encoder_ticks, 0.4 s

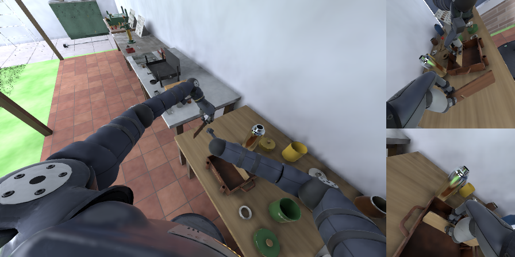R joints 56 8 -89 89 20 -110 119, 501 -25 107, 6 -8 -100, 73 -67 10, 0, tips 15 37 124, 24 51 126, 6 53 126, -10 42 56, -22 41 51. L joints 64 24 -58 47 96 -84 -86, 620 170 166, 0 0 -100, 17 99 0, 0, tips 15 -38 124, 24 -52 126, 7 -53 126, -10 -43 56, -22 -42 51. Torso joints 747. Base. Head 24 50. Camera 121 31 717, 59 26 -77, 40 -92 0
2684,2144,1034,3066,2281,798,3407,0,15,37,124,24,51,126,6,53,126,-10,42,56,-22,41,51,2775,2321,1386,2582,3142,1094,1075,0,15,-38,124,24,-52,126,7,-53,126,-10,-43,56,-22,-42,51,747,0,0,2048,2317,2616

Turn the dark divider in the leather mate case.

2677,2139,1026,3052,2271,806,3408,0,17,54,117,22,43,123,5,45,122,-11,42,57,-22,41,51,2775,2321,1386,2582,3142,1094,1075,0,17,-56,117,21,-41,122,5,-46,122,-10,-44,56,-22,-42,51,747,0,0,2048,2317,2616
